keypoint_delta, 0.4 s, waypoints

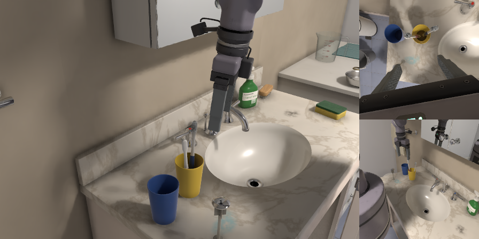R 88 343 652, -10 99 2, 34 2 94, 89. Camera 1447, 0 48 88, 100 0 0

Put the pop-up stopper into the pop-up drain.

R520543430515497496442496488
